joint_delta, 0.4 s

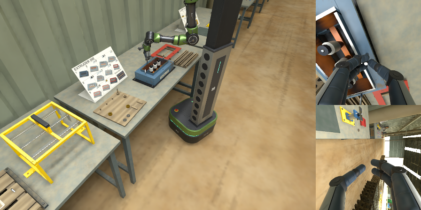R joints 67 -5 135 0 -100 1, 262 -662 1246, 35 -87 -34, 13 -32 94, 12, tips 0 -15 146, 12 14 147, -12 14 146. L joints 54 -17 114 35 -77 117, 310 429 983, 0 0 -100, 99 -12 0, 0, tips 0 8 145, 12 -6 147, -12 -9 147. Torso joints 833. Base. Camera -980 1297 1846, 58 -45 -68, -61 -79 1

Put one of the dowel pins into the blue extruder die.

R500500500500500500499t500500500i500500499m500500500 L498501479502518489500t500499500i500501500m500500499 B500500500
